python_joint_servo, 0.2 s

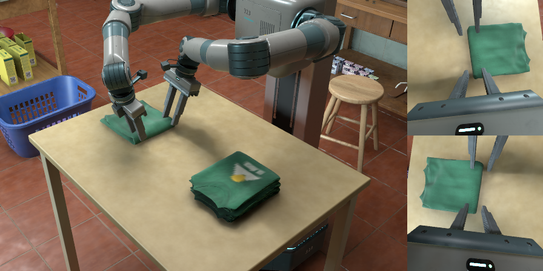R joints 95 7 -104 67 -71 96 -123, 630 -32 48, -29 -14 -95, -3 99 -14, 39. L joints 102 13 -107 124 -108 71 117, 497 -36 48, 29 -12 -95, 3 -99 14, 39. Torso joints 589. Base. Camera 1310 1101 936, -53 -63 -57, -77 64 1
right.servo_j([1.650, 0.126, -1.809, 1.166, -1.232, 1.671, -2.141])
right.gripper.move(0.039)
left.servo_j([1.777, 0.234, -1.874, 2.162, -1.884, 1.244, 2.049])
left.gripper.move(0.039)
torso.move(0.589)
base.move(0.000, 0.000, 0.000)

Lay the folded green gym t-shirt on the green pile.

right.servo_j([1.628, 0.124, -1.817, 1.163, -1.249, 1.649, -2.143])
left.servo_j([1.746, 0.230, -1.893, 2.157, -1.924, 1.241, 2.060])
